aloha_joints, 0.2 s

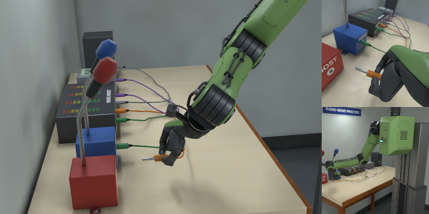R joints 1 36 85 -109 152, 332 -529 865, 18 -33 -93, -89 -46 0, 2, tips 18 34 106, 18 57 108, 7 45 62, -10 43 56. Torso joints 810. Base. Camera 1168 -286 1361, -89 -26 -38, -27 96 -3
[0.010, 0.637, 1.487, -1.897, 2.649, 0.02, 0.018, 0.034, 0.106, 0.018, 0.057, 0.108, 0.007, 0.045, 0.062, -0.010, 0.043, 0.056, 0.810, 0.000, 0.000, 0.000]

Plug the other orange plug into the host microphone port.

[0.161, 0.599, 1.258, -1.849, 2.636, 0.00, 0.020, 0.050, 0.096, 0.022, 0.039, 0.096, 0.007, 0.045, 0.063, -0.010, 0.042, 0.056, 0.810, 0.000, 0.000, 0.000]
